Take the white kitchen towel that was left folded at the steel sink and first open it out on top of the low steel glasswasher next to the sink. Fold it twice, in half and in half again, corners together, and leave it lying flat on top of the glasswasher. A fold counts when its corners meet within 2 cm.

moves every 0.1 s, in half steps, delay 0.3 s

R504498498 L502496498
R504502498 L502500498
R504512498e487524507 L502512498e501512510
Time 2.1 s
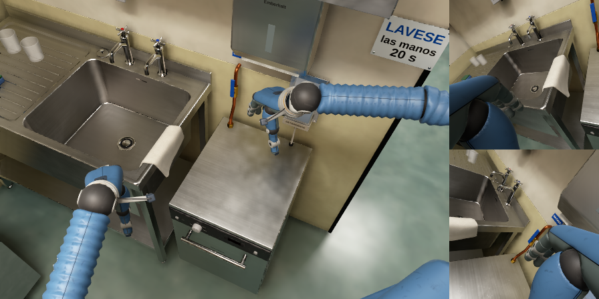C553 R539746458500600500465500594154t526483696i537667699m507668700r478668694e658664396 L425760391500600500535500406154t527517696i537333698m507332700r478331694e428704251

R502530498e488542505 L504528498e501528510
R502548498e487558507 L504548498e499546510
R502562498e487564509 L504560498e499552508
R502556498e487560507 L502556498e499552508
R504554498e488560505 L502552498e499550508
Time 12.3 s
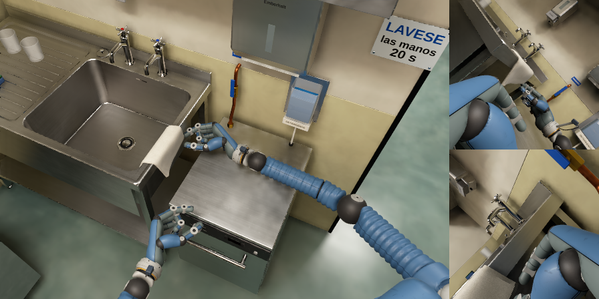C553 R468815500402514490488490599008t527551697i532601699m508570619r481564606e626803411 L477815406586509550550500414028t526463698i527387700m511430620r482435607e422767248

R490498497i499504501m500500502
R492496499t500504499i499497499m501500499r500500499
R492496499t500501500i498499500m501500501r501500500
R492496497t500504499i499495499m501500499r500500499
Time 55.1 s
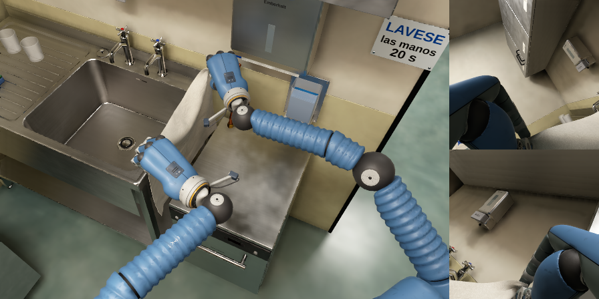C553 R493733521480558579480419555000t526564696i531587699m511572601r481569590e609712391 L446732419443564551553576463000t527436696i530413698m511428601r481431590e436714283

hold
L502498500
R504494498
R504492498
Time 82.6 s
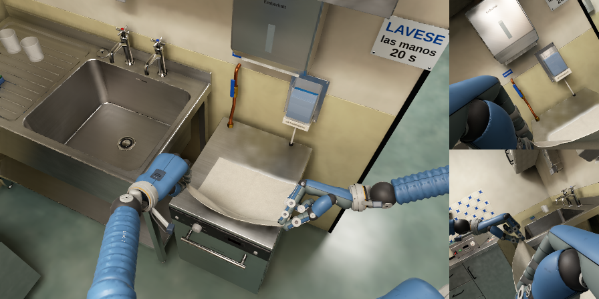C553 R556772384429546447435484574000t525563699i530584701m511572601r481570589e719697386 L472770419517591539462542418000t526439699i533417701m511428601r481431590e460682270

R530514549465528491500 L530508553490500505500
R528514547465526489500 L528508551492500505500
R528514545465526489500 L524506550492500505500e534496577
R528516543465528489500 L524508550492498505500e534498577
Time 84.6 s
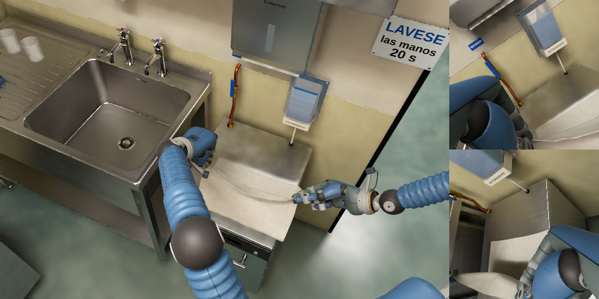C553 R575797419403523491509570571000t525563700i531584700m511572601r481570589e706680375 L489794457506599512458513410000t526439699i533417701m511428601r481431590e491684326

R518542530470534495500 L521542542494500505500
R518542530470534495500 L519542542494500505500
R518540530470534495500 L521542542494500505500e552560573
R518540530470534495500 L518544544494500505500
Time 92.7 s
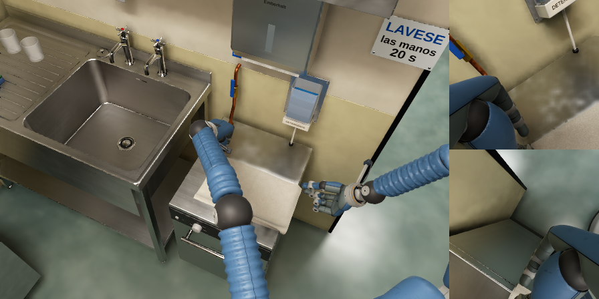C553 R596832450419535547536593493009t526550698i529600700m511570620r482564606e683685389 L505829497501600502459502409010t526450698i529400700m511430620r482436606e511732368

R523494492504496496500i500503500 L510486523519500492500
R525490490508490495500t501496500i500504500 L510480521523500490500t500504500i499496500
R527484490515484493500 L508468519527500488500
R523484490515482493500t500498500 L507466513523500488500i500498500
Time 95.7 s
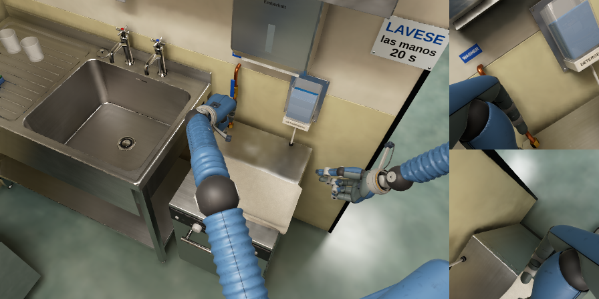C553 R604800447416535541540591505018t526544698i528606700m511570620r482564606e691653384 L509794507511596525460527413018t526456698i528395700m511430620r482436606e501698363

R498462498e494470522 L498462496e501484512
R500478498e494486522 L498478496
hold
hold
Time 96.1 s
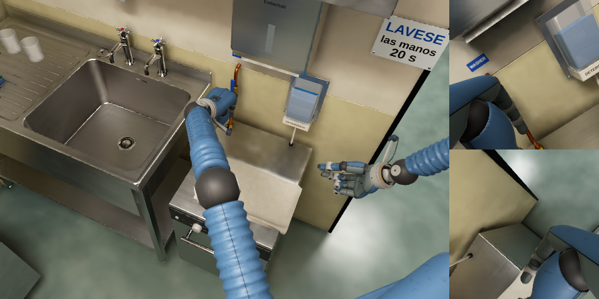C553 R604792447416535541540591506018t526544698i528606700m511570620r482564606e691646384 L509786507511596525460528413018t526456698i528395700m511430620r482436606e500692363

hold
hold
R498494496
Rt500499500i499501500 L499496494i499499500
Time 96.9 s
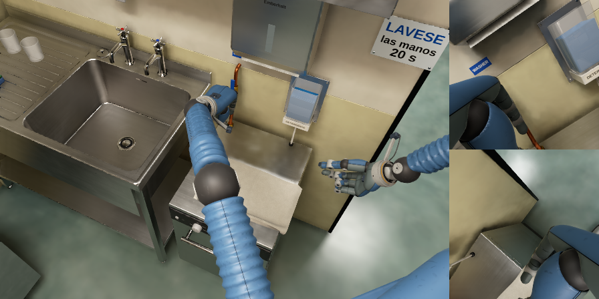C553 R604790447416535541540591506018t526544698i528606700m511570620r482564606e691643386 L509784507511596525460528413018t526456698i528395700m511430620r482436606e500688363

R504518500531470489500t500498500i500502500 L551528422505522488500t500501500
R504518500531470489500 L551528422503522488500t500501500
R502520500531470489500t500498500 L551528422503524488500
R502518500531472489500 L553528422503524488500t500501500i499498500
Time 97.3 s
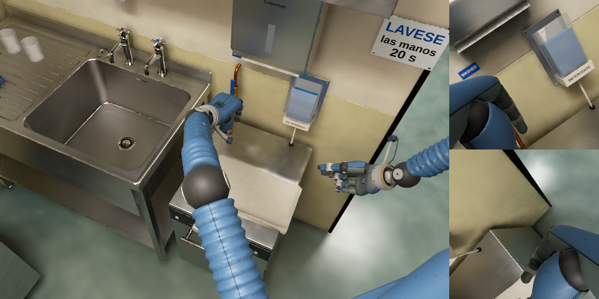C553 R604793447412534533543586527020t526543698i528607700m511570620r482564606e691648391 L517789496517595527452532418020t527457698i528393700m511430620r482436606e489684357

R502518502531472489500t500498500i499502500 L553528422503524488500t500501500e457536490
R502518500531472487500 L553530424503524488500t500502500e460540493
R502518502531470487500t500498500i499503500 L551530424501524488500t500501500e464544495
R502518500531470487500i500501499 L551532424503524488500t500501500i500499500e470544499
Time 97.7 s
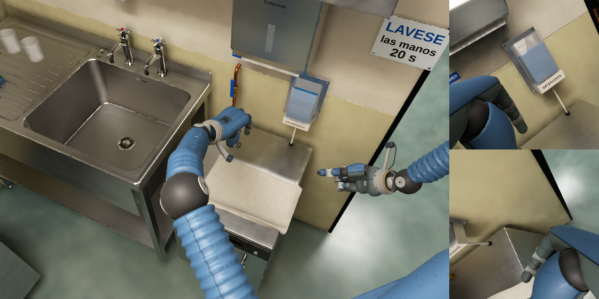C553 R604797447409535522541576551023t526541698i528609700m511570620r482564606e692654396 L527794483525593527443537426021t526458698i528392700m511430620r482436606e479686352

R502518502531470489500t501498500i500502499 L553528424503522486500e470544497
R502518500531472489500i500502500 L553528424503520486500t500501500i500499500e468546495
R500518500533472489500t500498500i499503500 L551526424503514486500e461548489
R498518500533472489500t500497500i499503500 L550524426505510486500t500502500i499498500
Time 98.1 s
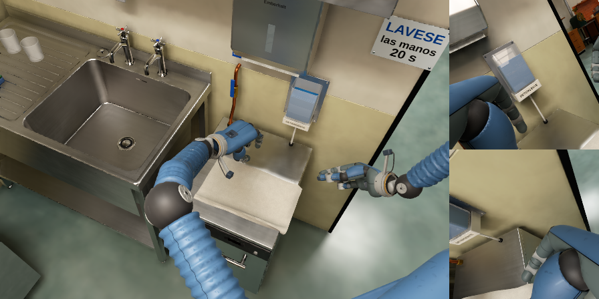C553 R604801447409538513536563569026t526539698i527611700m511570620r482564606e691658399 L535798472533591525437541434023t526459698i528391700m511430620r482436606e472689349

R496520500533474487500t500498500 L550524426507504485500
R494520499533474487500t500498500i500502500 L550522426508500483500t500502500
R494520499533474487500e457536528 L551520424510496481500i500499500
R494522499533474487500t500498500i500502500e457538528 L550518426510492481500t500501500i500498500
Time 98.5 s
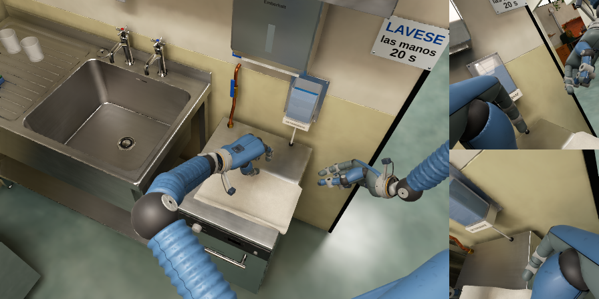C553 R605805447410544504524543587030t526536698i527614700m511570620r482564606e688665405 L546804458542587525435549442025t526461698i527390700m511430620r482436606e461698344

R494522501535476489500t500498500e459542531 L550516426510488479500e425638437
R494522501535476489500t500497500i499502500e474534524 L550516426510488479500t500502500e439640437
R494522499533476489500t500498500e466542527 L548516428510488479500e457628444
R494522499533476489500t500499500 L548516430512488479500t501500500e474612456
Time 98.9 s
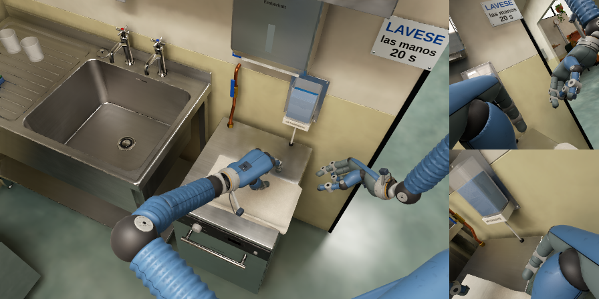C553 R604809447413550499513525596032t526535698i527615700m511570620r482564606e683669409 L554807447548582531440556443027t526462698i527389700m511430620r482436606e450710337

R494522499533476489500t500499500i499502500 L550514432512488479500t500501500i499498500e487592467
R492522499533476489500i500501500 L552518430512488481500t501500500i499500500
R492522499533476489500t500498500i500502500 L552518430509488483500t500502500i499498500
R492522499533476487500 L548518432509486485500
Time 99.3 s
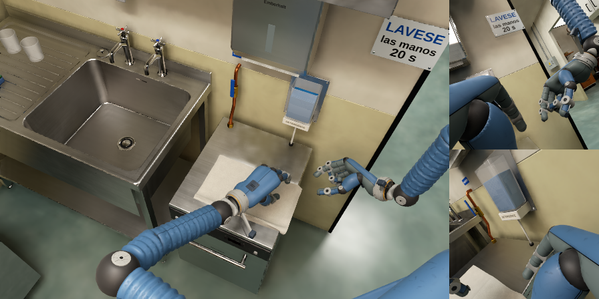C553 R604814447418557497499504600035t526532698i527617700m511570620r482564606e677675413 L563809435554575539451565442029t526463698i527388700m511430620r482436606e440734324

R488522499535476487500 L539520439505482486500
R484520501535476487500 L529522446503480488500
R480520502535478487500 L518526455499476492500
R476518504535478487500 L509526465496474496500e512544501
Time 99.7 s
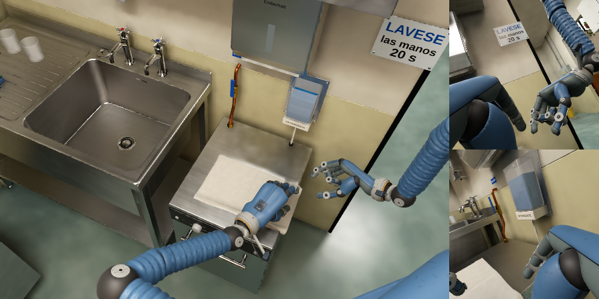C553 R602819448423563497483484597038t526531698i527619700m511570620r482564606e671681416 L571812424557566549464574443031t526464698i527386700m511430620r482436606e439744321

R474518502537478487500 L503530468494472497500
R474518504537478485500 L498530472494470499500
R474518502537480485500 L496530472494470499500
R474518504537480487500 L496530472492470499500
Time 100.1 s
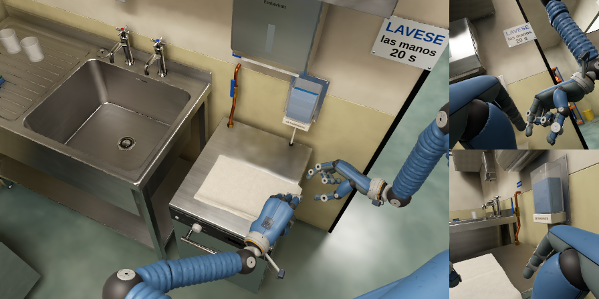C553 R599824449429571502466464587038t526530698i527619700m511570620r482564606e663688419 L575817416552563558479575438032t526465698i527385700m511430620r482436606e441755320

R474520502537478487500 L496530472492470499500
R476520502537478487500 L496530474492468499500
R476518504537478487500 L498530476494468499500
R476520504535480487500 L498530476494468499500
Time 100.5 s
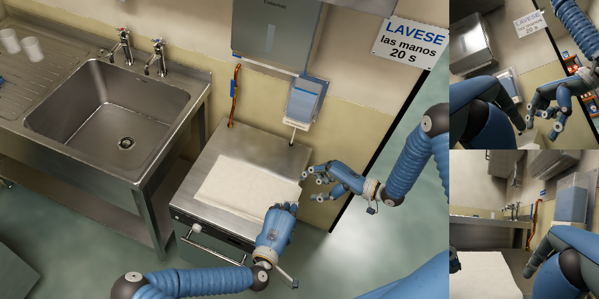C553 R595827450435575509453451573038t526530698i527619700m511570620r482564606e657691419 L573822412542565564490573433032t526465698i527385700m511430620r482436606e444761321

R474520504535480487500 L500530476494468499500e545570510
R474520502535480485500 L498528476494468499500e547570508
R476518502531482489500 L495526484494474499500e540558503
R476512504523488492500 L489518493496480500500
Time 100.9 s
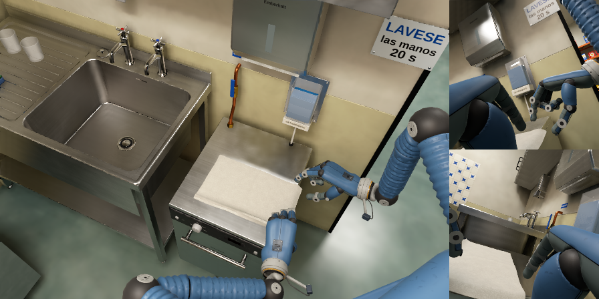C553 R591831452439577517440441553038t526530698i527619700m511570620r482564606e649696420 L572828408530567568504570429032t526465698i527385700m511430620r482436606e450771323

R477510506512494495500 L481512506
R475508508 L479508514
R477506510 L476506518
R477504510500500500500 L474506518
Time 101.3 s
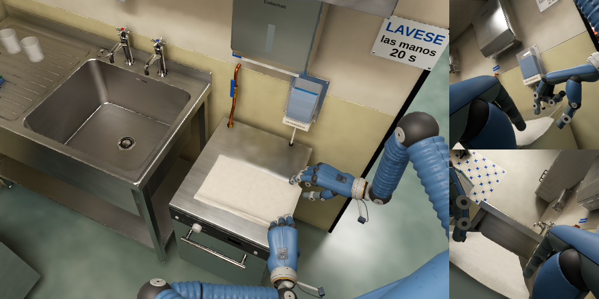C553 R587835453443578526430437533038t526530698i527619700m511570620r482564606e641701419 L570834406518570569518567428032t526465698i527385700m511430620r482436606e458783324

R483502507 L479502514
L487500507
hold
hold
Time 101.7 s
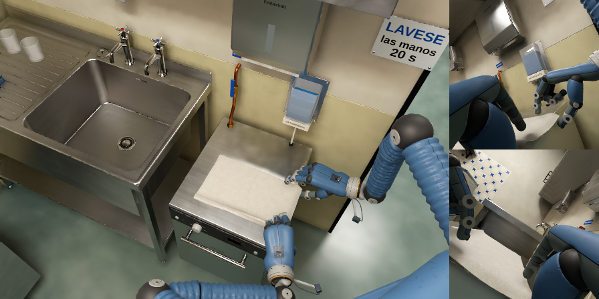C553 R583837455443578526429437532038t526530698i527619700m511570620r482564606e639702419 L566835408518570569518567428032t526465698i527385700m511430620r482436606e456781323

hold
hold
hold
L502498500
hold
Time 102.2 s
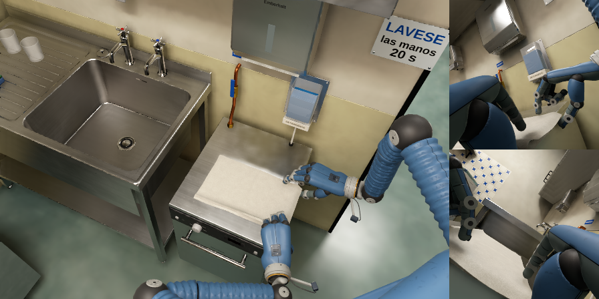C553 R582837455443578526429437532038t526530698i527619700m511570620r482564606e639702419 L564836410518570569518567428032t526465698i527385700m511430620r482436606e455780323

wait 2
Rt500502500i500499500 Lt500498500i500502500
R502496496t500503500i500498500 L498498498500500502500t500497500i500504500
R504494496t500508499i500494499m500500497r500500498 L498498496t500493499i501507499m500501497r500500497
R506492497t500504500i500495500m499500500r500500501 L497496494t500498500i500503500m499500500r500500501
R506490497t500503500i500499500m500500501r500500501 L499494494t500493499i501507499m500500498r500500498
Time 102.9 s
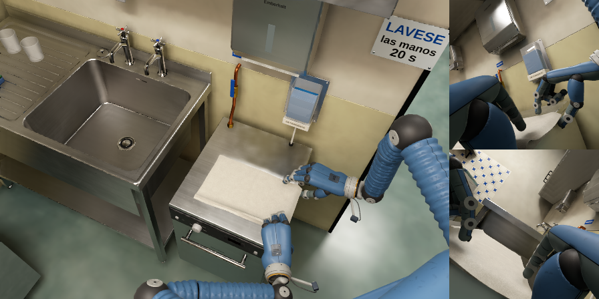C553 R582837455443578526429437532038t526531698i527619700m511570620r482564606e639702419 L565836410518570569518567428031t526465698i527386700m511430620r482436606e455780323

R506490495t501508499i501493499m500500498r500500498 L499492494t500499500i500502500m500500502r500500502
R506490495t500504500i500496500m500500501r500501500 L501492494t500498500i500504500m500500501r500500501
R506490495t500503501r500500501 L503492494t500493499i501509499m500500497r500499497
R506490497t500501501i500498501 L503492494t501489498i502512497m500501495r500500495
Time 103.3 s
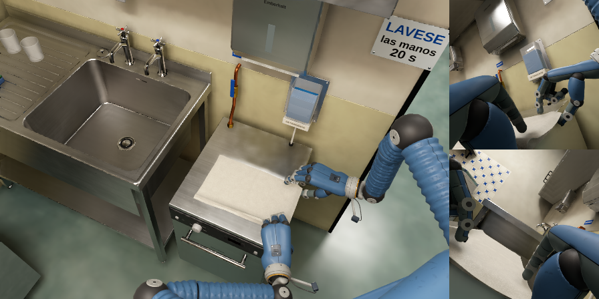C553 R583837455443578526429437532030t526536698i527615700m510570619r482564606e639702419 L564836409517570569517567428023t527459698i528391700m511430618r482436606e455780323

R506492497t500503500i500496500 L503492494t501484497i502516496m500501495r500500495
R506492497t500505500i500495500 L501492494m500500495r500500495
R506492495i500495500 L501492494t500491498i501508499m500500495r500499495
R506490495t500504500i501495500 L501492494i500503500m500500495r500499496
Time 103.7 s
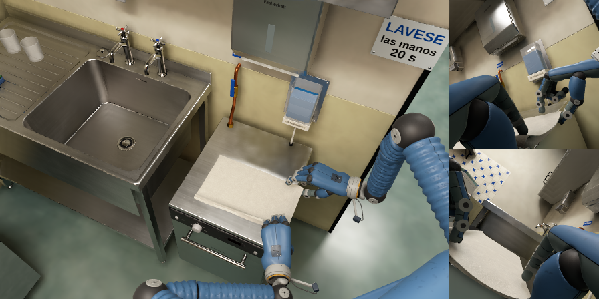C553 R584835454443578527429437532023t526541698i527612700m511569619r482565607e640701419 L564835409517570569517567428010t527452697i529402698m511431615r482435603e455779323

R506490495t500503500i501495500 L501492494t499493498i500505499m500500495r500499496
R506490497t500504500i501495500 L501492494t499492498i501506498m500500495r500499496
R504490496t500504500i500495500 L501492494t499491498i501507498m500499496r500499496
R504490496t500504500i500495500 L501492494m500499497r500499497
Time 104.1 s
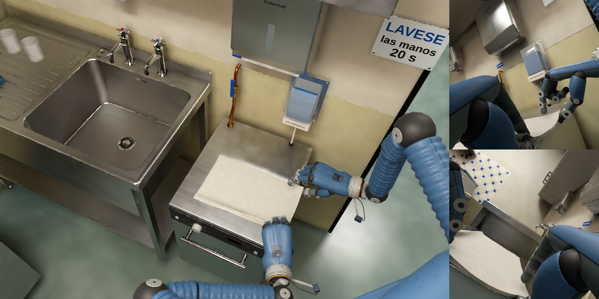C553 R585834454443578527429437532015t527546698i528606700m511569620r482564607e640700419 L565834408517570569517567428000t529441695i531413696m511431609r482434596e454779323

R504490494t500504500i500495500 L503492494t499496500i500503500m500498497r500498497
R504492494t500504499i501495499m500500499r500500499 L503492494t499500501i500500501
R504492496t500511497i501489497m500500495r500500496 L503492494t499499500
R504492496t499504500i500496500m500501500r500500501 L501492494t499498500i500502500
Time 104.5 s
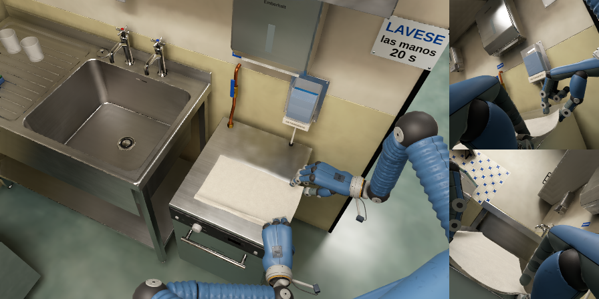C553 R586833454443578527429437532006t527552698i529599700m511570620r482564607e641698418 L565833407517570569517567428000t529439695i531413697m511430603r481433591e454779323

R504492496m500500502r500500502 L501494494m500499500e499504494
R504492496t500499502i500501502 L501496494t500497499i501503499
R504494496t500503501i500497501m500500501 L501498494t500496499i501504499
R504496496t500505500i500495500 L501498494
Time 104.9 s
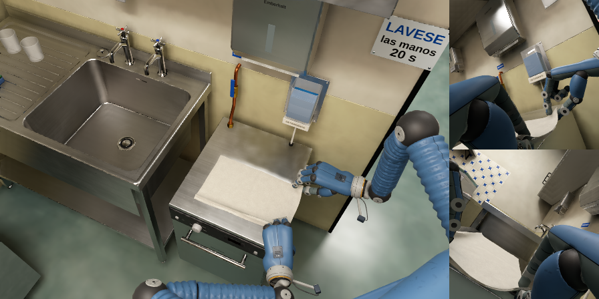C553 R587832453443578527429437532000t527559697i530591699m511570618r482564606e641697418 L565832406517570569517567428000t528440696i530412698m511428601r481431590e454779323

Rt500506500i501493500
R502498498t500506500i501494500 Li500504499
Rt500506499i501492498
Rt500505498i501494498
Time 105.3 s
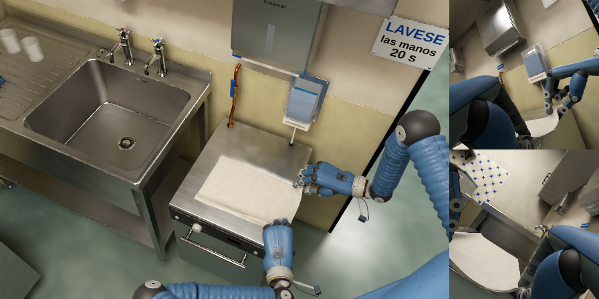C553 R587832453443578527429437532000t526561698i530589701m511570620r482565607e642697418 L565832406517570569517567428000t528439696i531413698m511428601r481431590e454780322

Rt501513496i502485496m500500497r500500497
Rt502521493i504477492m500499495r500500495 Lt500495499
R500496498t502525491i505473490m500499495r500500495
Rm500500495r500500495
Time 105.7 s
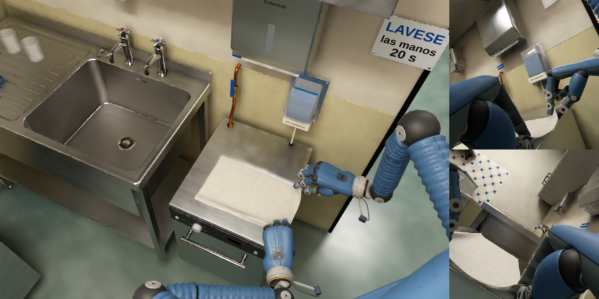C553 R587832453443578526429437532000t526562699i530588701m511570620r482565607e642697418 L565832405517570569517567428000t527440696i530413698m511428601r481431590e454780322

Rm500500495r500500495 Li501505499
Rm500500495r500501495
R498494500m500500495r500501496e490504499 L496494500500500498500
R481474506498500498500m500500495r500501496 L477476506497498486500t500494498i501505498
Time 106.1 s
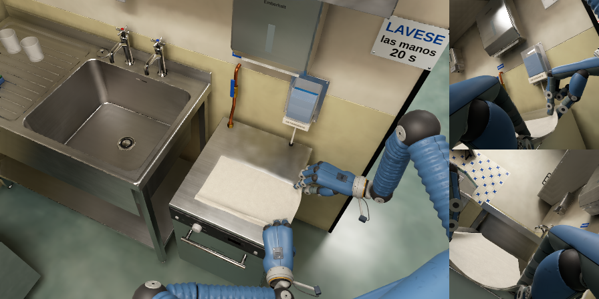C553 R588832453443578526429437532000t527563699i532587701m511570613r482565600e642697418 L565832405517570569517567428000t527439697i530413699m511428601r481431590e454780322

R463450513497500494500m501500495r500501496 L455454514495496469500
R448430520495500492500m501501496r500501496 L438438521493494459500t500493498i501506498
R444426519495498490500m500501497r500502497 L434434520492496455500t500491497i501509497
R444426521495500490500m500502498r500502498 L434434522492496455500t500489497i501511497e435444434
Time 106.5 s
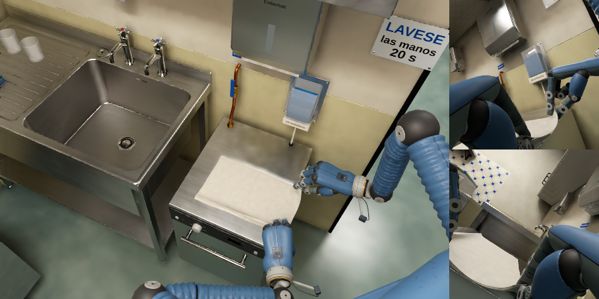C553 R587831453443578526429437532000t527563699i532587701m511570607r482566595e641696418 L564831406518570569519566428000t528440697i531413699m511428601r481431590e453779321

R444428523497502490500 L434436524492496455500t501487496i502513496e441444433
R444428523497504490500m500501499 L434436524490494457500t501484495i502515495e445444433
R444430523497504490500 L434436524487496459500t501481494i503517494e451438436
R442432523497504490500 L434438526485496461500
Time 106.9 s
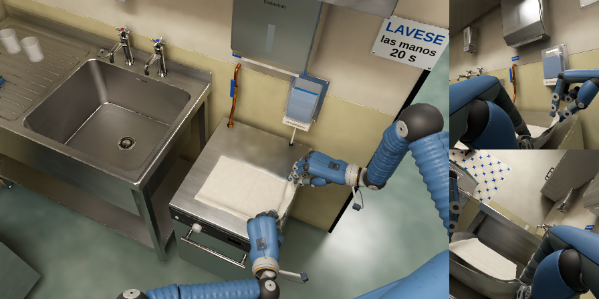C553 R578820457447582523426442534000t527563699i532587701m511571602r481568590e634682411 L554821410534567566537555425000t527439697i530414699m511428601r481431590e442769311

R440434525497506490500 L434440526483498460500
R438434527497506492500 L431440528481498460500t501480493i503518493
R438434527497508492500 L431440528479500460500
R438436527497508490500 L431442528479500460500
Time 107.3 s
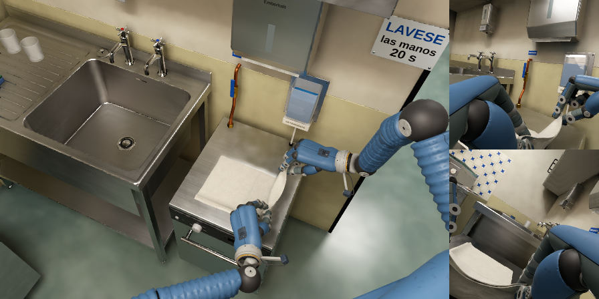C553 R567807462454586521422450538000t527563699i532587701m511572601r481569590e626667398 L542809415551561561552535422000t527440697i531414699m511428601r481431590e431756297

R438440525497508490500e497466470 L434446526479498462500
R442448525497508490500e502474478 L438454525477496464500
R446458523497508492500 L442464525475492468500
R450472522497510492500 L448478524472490470500
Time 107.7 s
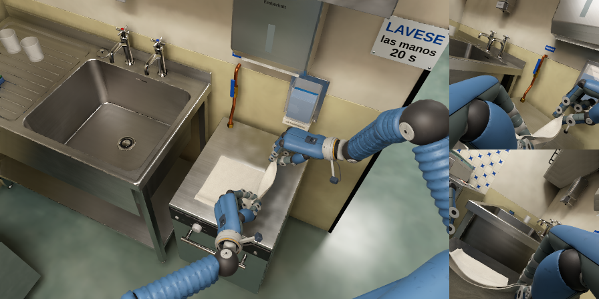C553 R557798466460589520421455542000t527563699i532587701m511572601r481569590e622661391 L532800419564554554557513419000t527440697i530414699m511428601r481431590e426746289

R452484518495510492500e488506497 L452488520470488473500
R454492518495512492500e499510510 L454496518468486473500
R456496518495512492500e499516516 L456500518468484475500e501454516
R458504519495512492500e485524513 L458506519468482477500e504458520
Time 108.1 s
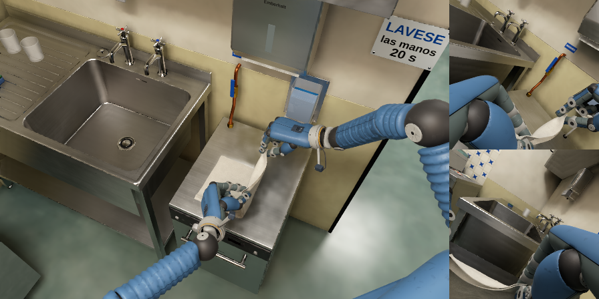C553 R546791471468593518420463548000t527563699i532587701m511572601r481569590e620656386 L521794424575546548560485421000t527440697i530414699m511428601r481431590e423734283

R456512518495512492500e475532512 L458514517468482479500e506462527
R456522516495512492500 L459524515466480479500
R458530519495512492500 L461530515465478481500
R458536519495512492500 L463536515467476483500
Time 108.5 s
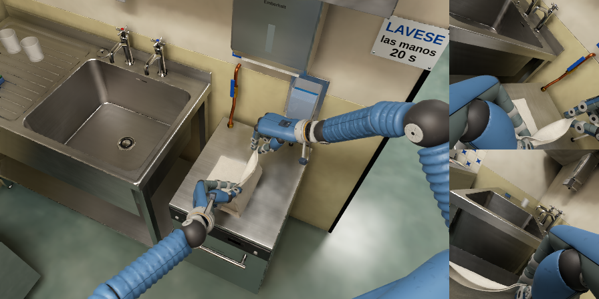C553 R538792474476596516422471555000t527563699i532587701m511572601r481569590e620658387 L513794427578542546562460432000t527440697i530414699m511428601r481431590e423726285

R458542517495512492500 L463540515467474485500
R458544517493512491500 L463542515467474485500
R458544517493512491500 L463542515467474483500
R458544521493512493500 L465540515467474483500e514498547
